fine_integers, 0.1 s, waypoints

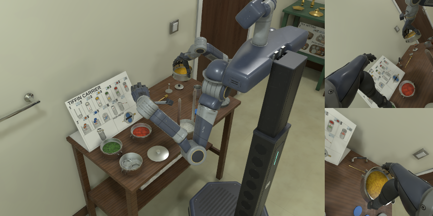R 486 -59 288, 0 0 -100, 99 -17 0, 96, tips 15 -12 122, 21 113 119, 4 113 123, -13 110 120, -28 103 103. L 372 362 359, 41 -29 -87, -71 50 -50, 96, tips 15 27 114, 21 -121 115, 4 -122 115, -12 -122 112, -28 -118 92. Base. Camera -496 1176 1255, 53 -58 -62, -74 -68 0
48597,-5937,28788,23988,20279,42,9600,1494,-1153,12232,2135,11309,11913,427,11339,12328,-1277,10969,12040,-2769,10254,10319,37158,36215,35876,-13043,25052,-6691,9600,1534,2747,11405,2112,-12090,11477,427,-12171,11534,-1246,-12205,11218,-2839,-11787,9156,0,0,0

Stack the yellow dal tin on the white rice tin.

44534,-1521,33788,22992,21503,78,9600,898,248,12431,2033,10105,12314,508,9634,12603,-1107,9951,12285,-2828,10511,10139,37178,36143,35941,-13042,25052,-6695,9600,1518,2750,11380,2121,-12117,11443,431,-12186,11602,-1239,-12137,11244,-2831,-11748,9187,37,48,2
